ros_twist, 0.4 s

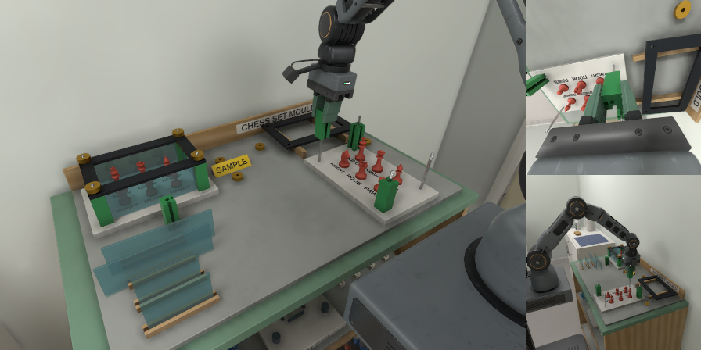R 544 -66 157, 0 10 -99, 100 -1 0, 25. Base. Camera 11 418 495, 70 -41 -58, -52 -85 -1

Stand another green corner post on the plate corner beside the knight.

twist: {linear: {x: 0.000, y: 0.000, z: -0.023}, angular: {x: 0.00, y: 0.00, z: 0.00}}
gripper: {position: 0.000}
cmd_vel: {linear: {x: 0.000, y: 0.000}, angular: {z: 0.000}}
